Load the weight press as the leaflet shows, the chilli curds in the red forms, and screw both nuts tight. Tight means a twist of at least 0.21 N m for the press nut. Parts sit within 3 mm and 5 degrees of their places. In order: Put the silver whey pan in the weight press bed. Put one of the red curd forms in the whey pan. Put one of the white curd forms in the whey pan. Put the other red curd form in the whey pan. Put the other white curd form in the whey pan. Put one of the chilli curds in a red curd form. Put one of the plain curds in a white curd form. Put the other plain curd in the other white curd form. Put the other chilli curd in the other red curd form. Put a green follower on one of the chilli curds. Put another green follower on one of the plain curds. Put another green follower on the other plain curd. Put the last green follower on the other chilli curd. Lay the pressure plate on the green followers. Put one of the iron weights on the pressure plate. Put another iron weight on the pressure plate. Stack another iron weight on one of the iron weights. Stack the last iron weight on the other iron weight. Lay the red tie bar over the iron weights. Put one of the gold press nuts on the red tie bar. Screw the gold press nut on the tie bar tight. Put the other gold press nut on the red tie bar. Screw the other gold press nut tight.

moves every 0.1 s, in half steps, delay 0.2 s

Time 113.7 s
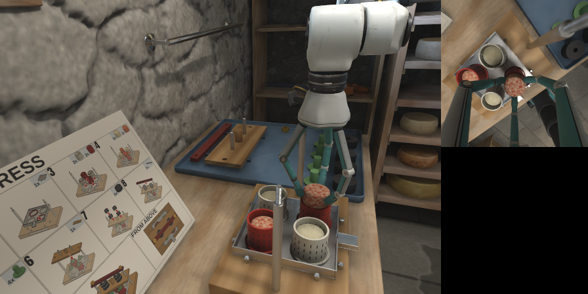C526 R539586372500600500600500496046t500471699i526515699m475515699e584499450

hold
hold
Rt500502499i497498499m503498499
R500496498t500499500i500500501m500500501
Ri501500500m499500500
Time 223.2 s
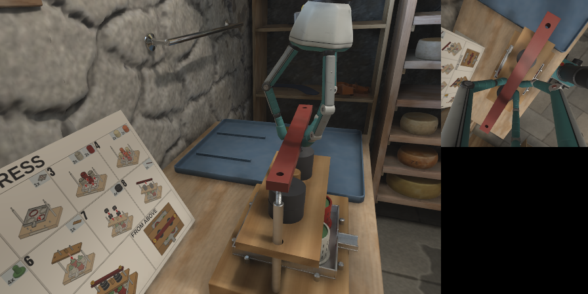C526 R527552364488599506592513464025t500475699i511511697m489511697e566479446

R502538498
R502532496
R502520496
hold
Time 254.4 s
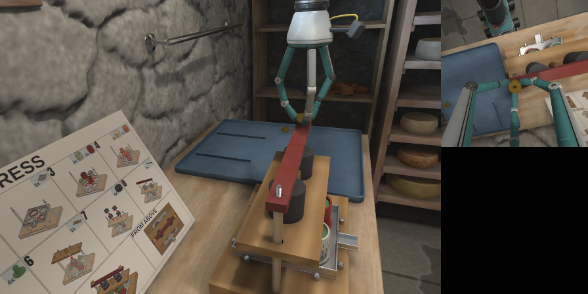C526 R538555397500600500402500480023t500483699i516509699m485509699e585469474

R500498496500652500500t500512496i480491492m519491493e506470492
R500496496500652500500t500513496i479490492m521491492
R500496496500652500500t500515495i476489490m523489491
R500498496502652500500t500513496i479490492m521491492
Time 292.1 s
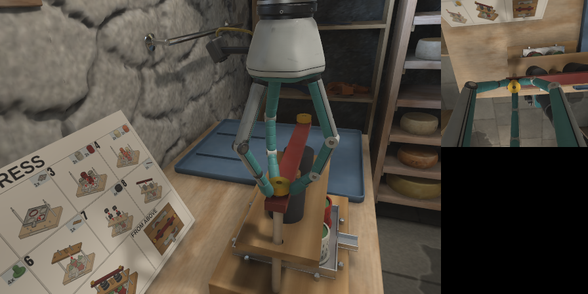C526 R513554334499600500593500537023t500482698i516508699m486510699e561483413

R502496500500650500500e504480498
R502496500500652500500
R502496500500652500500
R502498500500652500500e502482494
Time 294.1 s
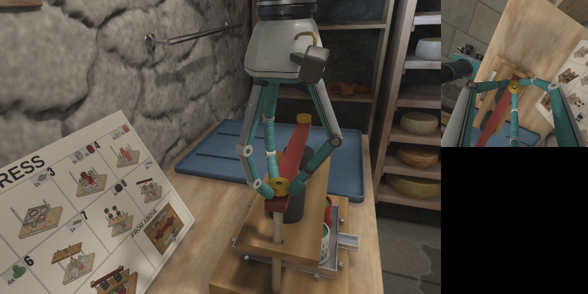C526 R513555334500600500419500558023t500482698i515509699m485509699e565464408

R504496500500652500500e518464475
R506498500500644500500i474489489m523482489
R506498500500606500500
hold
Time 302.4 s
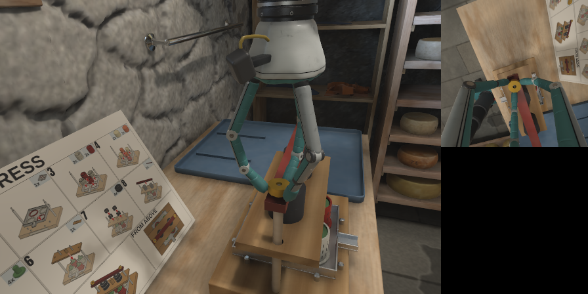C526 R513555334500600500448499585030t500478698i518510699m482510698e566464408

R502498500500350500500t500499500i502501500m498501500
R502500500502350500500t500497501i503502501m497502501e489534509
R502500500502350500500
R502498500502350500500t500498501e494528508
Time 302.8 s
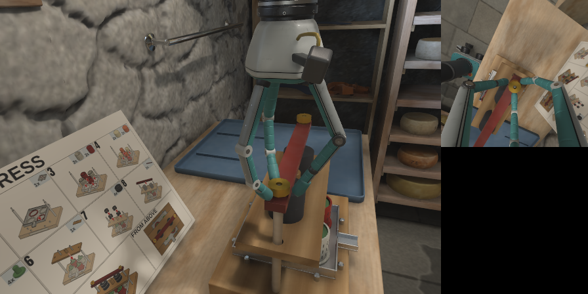C526 R513555334499600500402500519034t500477698i520511699m480511699e564469411

R502498498500350500500t500499500
R502498500500350500500t500499500e494526508
R502498500502350500500
R502498500502350500500
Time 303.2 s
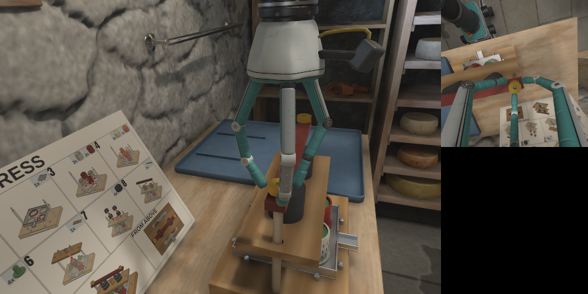C526 R513555334499600500419500441038t500474699i522513700m478513699e562474412

R502498498502350500500e496524502
R502498498502350500500
R502498498502350500500e496518498
R502498498502350500500
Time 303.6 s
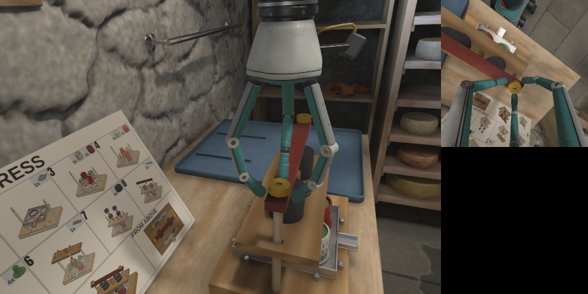C526 R513555334500600500488500401039t500474699i522513700m478513699e562478413

R502498498500350500500
R502498500500350500500e496518502
R502498500500350500500
R502498498502350500500
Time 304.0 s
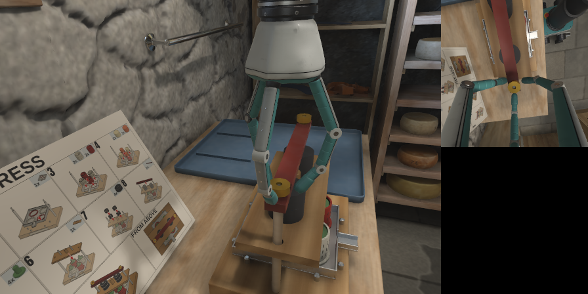C526 R513555334500600500565500424039t500474699i522513700m478513699e561481413

R502498498502350500500e500514500
R502498498502350500500
R502498500500350500500t500502500i497499500m502499500e496510500
R502498498500350500500t500507500i492496500m507496500
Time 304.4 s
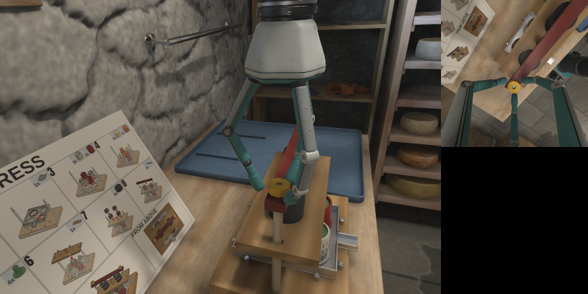C526 R513555334500600500600500496039t500474699i522513700m478513699e561483413

R502498500500358500500t500511500i490494500m510494500
R502498500500392500500t500510500i495497500m504498500
R502500498500442500500t500501500i498498499e500500502
R504500498500516500500t500509497i487491495m513493495
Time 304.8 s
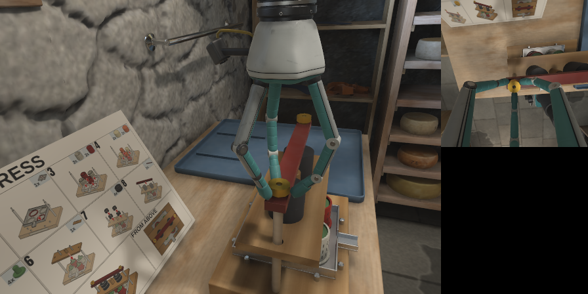C526 R513555334500600500573500569026t500480700i516510700m484509700e561485413

R504500498500580500500t500519492i475484488m526486489
R504498498500624500500t500526489i466480483m533481484
R502498498500644500500i465483484m530481485
R502498500500650500500i465484484m529480485e502486498
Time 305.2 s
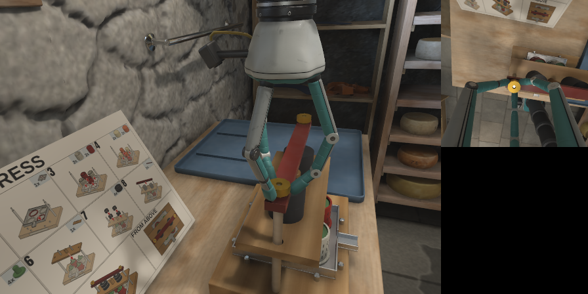C526 R513555334500600500578500563023t500482699i516508699m486510699e561484413

R504498500500650500500t500524491
R504496500500652500500i465485484m530479485
R504498500500652500500e502486498
R502498500500652500500
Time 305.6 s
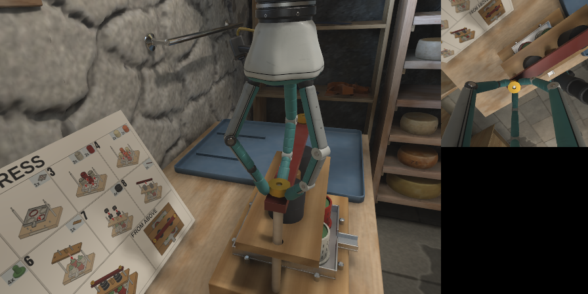C526 R513555334500600500599500487022t500482698i516507699m486509699e561483413

R502496500500652502500i465486484m530479485e502480496
R502496500500652502500
R502496500500652502500t500516495i474490490m522484490e504476496
R502498500500652500500i475490490
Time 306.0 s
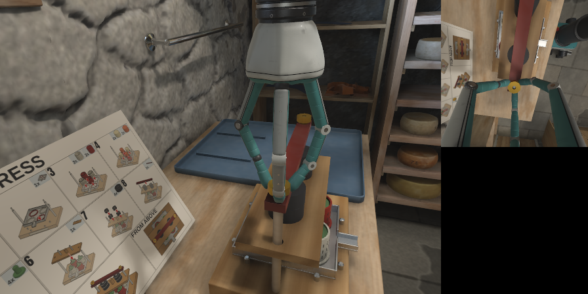C526 R513555334500600500557500418022t500483698i515508699m485509699e561480413

R502498500500652500500
R502498500498652500500t500518494i472487489m527483488e504478496
R502498500500652500500
R502498500500652500500t500519493i471486487m528482487
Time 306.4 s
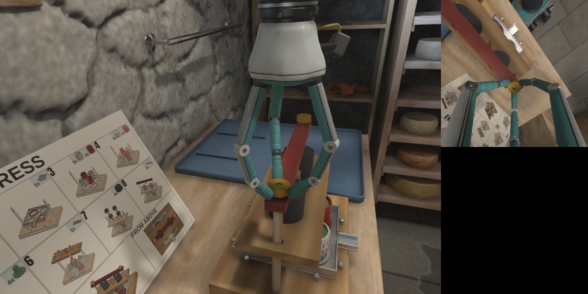C526 R513555334500600500478500403023t500483698i514510699m484509699e562477413

R502498500500652500500t500522492i468485485m531480485e506476492
R502498502500652500500t500523492i466484485m533479484
R502496502500650500500e508472492
R502498502500650500500i466484484m532480484
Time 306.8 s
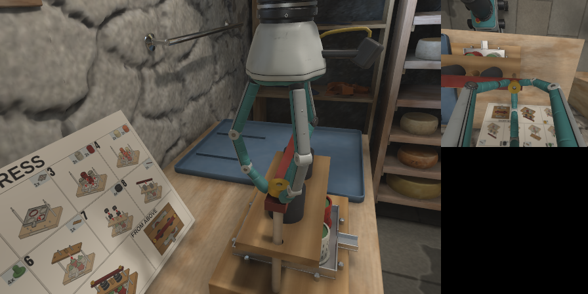C526 R513555334500600500413500451022t500483698i514510699m484509699e563473411

R504498502500652500500e511468491
R504498502500652502500
R504496502500652502500
R504498502500652500500e513468485
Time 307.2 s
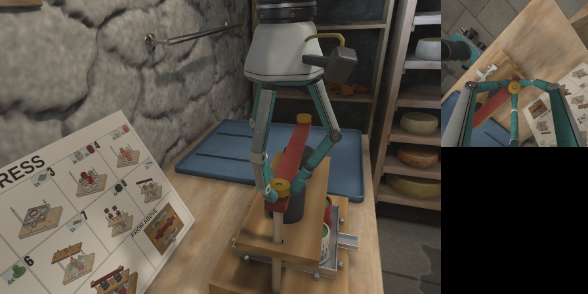C526 R513555334500600500405500531022t500483698i515509699m484509699e564468410

R504496502498652500500
R506498502498652500500e515462479
R506496502500644500500
R506496500500606500500
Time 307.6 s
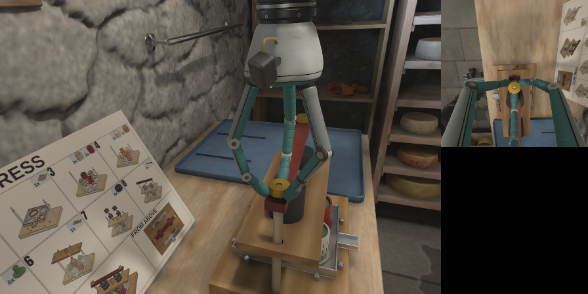C526 R513555334500600500459500591022t500483698i515509699m485509699e566462407

R506498500i464487484m532479484
hold
Ri462490484m530476484
hold
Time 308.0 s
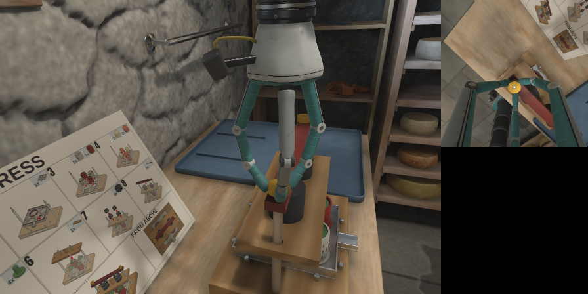C526 R513555334500600501513499599022t500483698i516507699m486511699e568459405

Ri469481485m527476485
R502496500t500512496i484490494m514488494
R504496500500498500500t500501500i501500500m501500500
R504496500500478500500t500499500m499501500
R504496500500444500500t500499500i501501500m499501500
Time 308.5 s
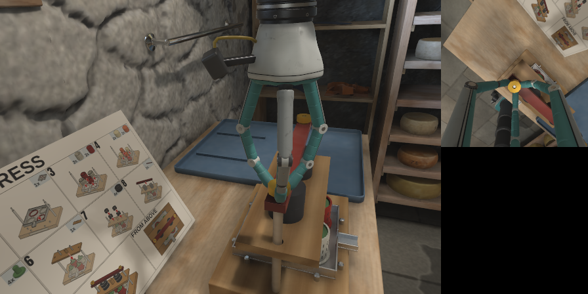C526 R513555334500600500514500599023t500481698i512513699m487511699e568459405

R502496500500414500500t500499500i501501500m498501500e489522511
R502496500500394500500t500498500i502501500m498501500
R502498500500388500500t500494500i508501500m494502500
R502498498500386500500t500493500i508499500m494501500e489530515
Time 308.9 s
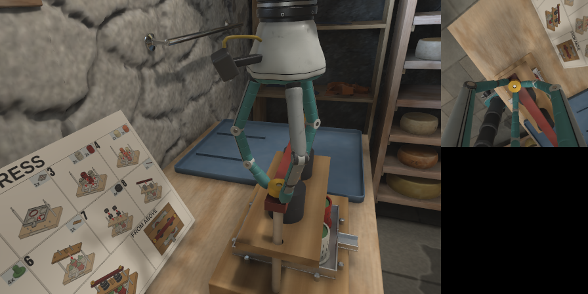C526 R513555334500600500476500597029t500479699i514516699m485512699e567462407

R502498500500386500500t500505501i498493500m502496501
R502498498500386500500t500510501i493492500m507494501
R502498500500404500500t500511500i491493500m508494500
R504500498500434500500t500501500i501499500e496514504
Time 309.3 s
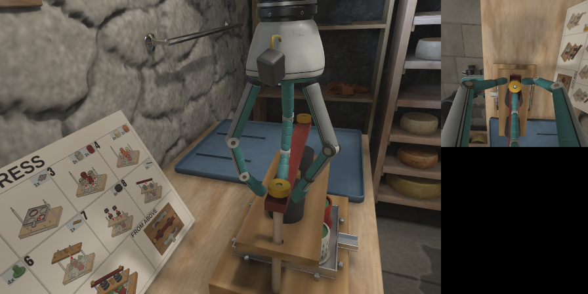C526 R513555334500600500424500565027t500480700i518511700m484510700e565466409

R504500500500478500500t500509497i489493496m513494495
R504500498500524500500t500516494i480487491m522491491
R504500496500556500500t500519493i475484489m525490490
R502500496500576500500i474484489
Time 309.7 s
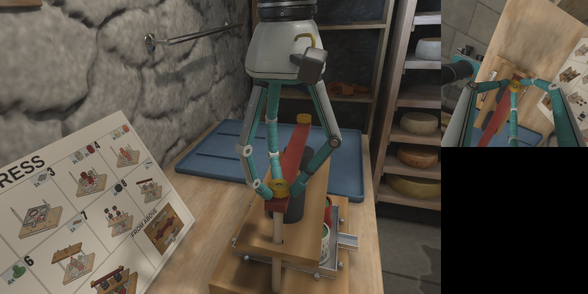C526 R513555335500600500411500546023t500483699i517511700m485507699e564467410

R502500496500568502500t500519493i470484487m526486488
R500498496500546502500t500521492i464484484m527483487
Rt500524491i459484482m529480485
R498498496500510500500t500523491i460486483m528479485
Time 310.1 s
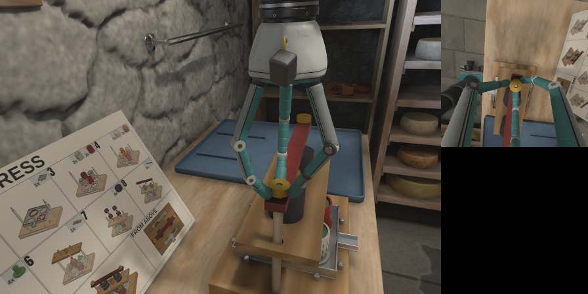C526 R514555335499600500432499574022t500484698i520508700m489510699e565466409

Ri460487483
Rm527479485
R498498496500506500500
R498498496500528500500i459488483e503492490
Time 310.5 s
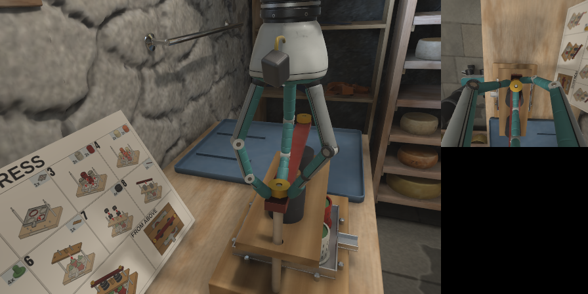C526 R514555335500600500435499576022t500485698i520508700m489510699e565465409

R498498496500550500500
R498498496500548500500
Rt501522492i458489483m527478486
R496498498t501522492i457490483m526477486
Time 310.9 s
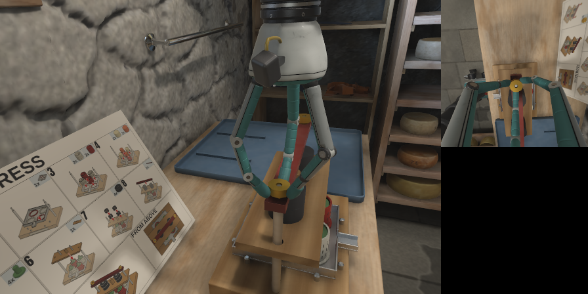C526 R514555334500600500449499586022t500485698i520508700m489510699e566464408

Rt501522492i456491482
hold
R496498498500504500500t501522492i456492482m526476486
Rt501511496i478493493m513487494
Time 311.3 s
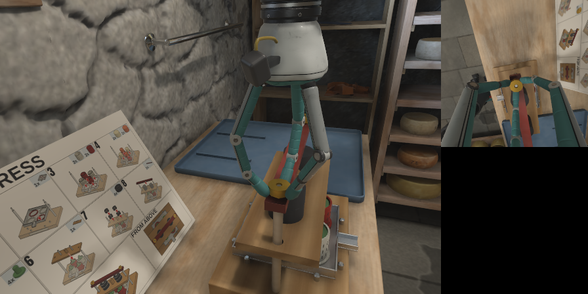C526 R514555334500600500453500588022t500485698i520509700m489510699e566463408

R496496498t500501500i500499500m501500500
Rt500499500i501500500m499501500
R496494498t500499500i501501500m499501500
R498486498t500499499i501502500m499500499
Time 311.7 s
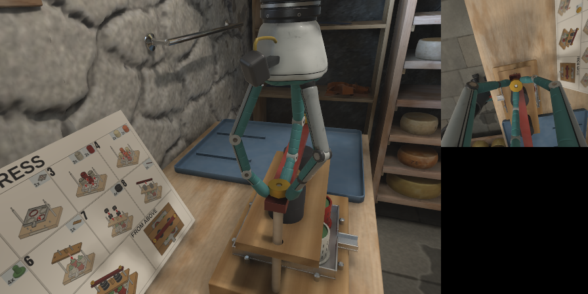C526 R514555334500600500454500589026t500482699i522508700m487512699e566464408

R500472500t500499499i502502500m499500499
R506456508t500492500i505504500m491503500
R512440527t500490501i502503499m489503500
R521434555t500494501i500503499m492502500e517452557
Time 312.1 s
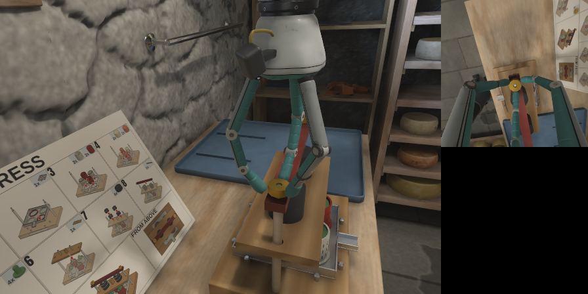C526 R513552334500600500455500589033t500479698i524511700m484513699e566462408

R531434582m498500500e523444586
R538442602m500499500e528446604
R541448613e533452614
R541456617e537460614
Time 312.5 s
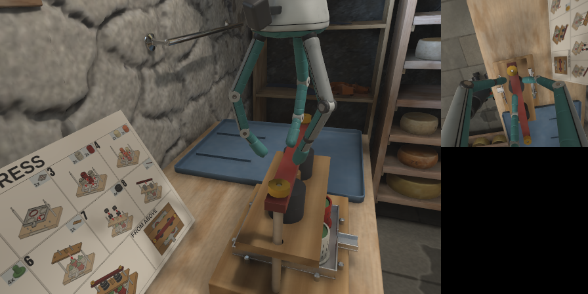C526 R517542345499600500455500589042t500473699i524514699m476514699e569454420

R543462613
R538476598
R532496576
R519508547
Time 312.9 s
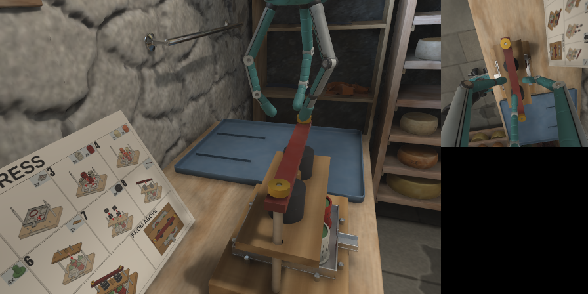C526 R523536363499600500455500589042t500473699i524514699m476514699e576448438

R511512523
R506508506
R502504498
hold
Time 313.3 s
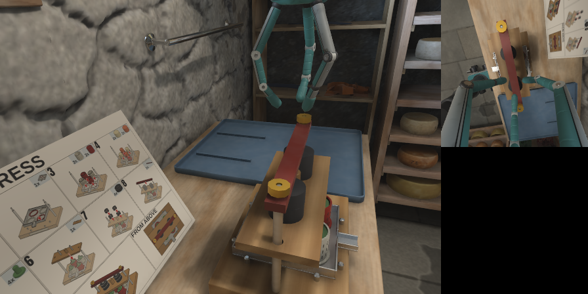C526 R525537370500600500455500589042t500473699i524514699m476514699e577448444

hold
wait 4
R500500494
hold
hold
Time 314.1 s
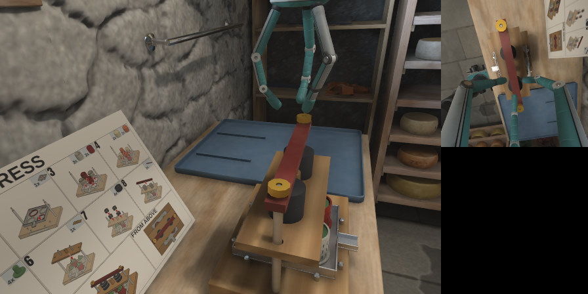C526 R525538370500600500455500589042t500473699i524514699m476514699e577448444

hold
hold
hold
hold
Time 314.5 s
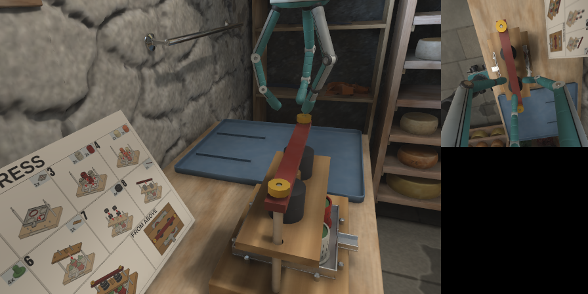C526 R525538370500600500455500589042t500473699i524514699m476514699e577448443

hold
hold
hold
hold
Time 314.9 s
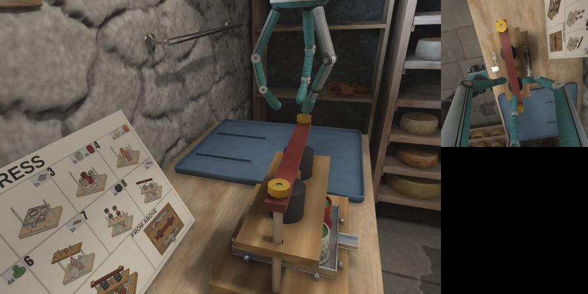C526 R525538370500600500455500589042t500473699i524514699m476514699e577448443

hold
hold
hold
hold
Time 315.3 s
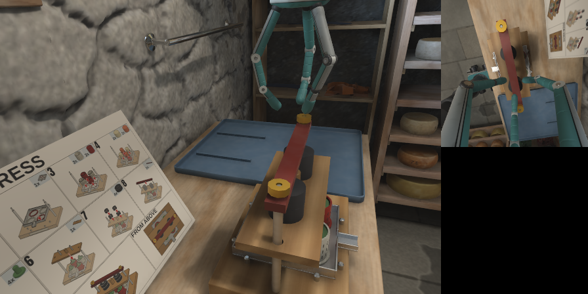C526 R525538370500600500455500589042t500473699i524514699m476514699e577448443

done
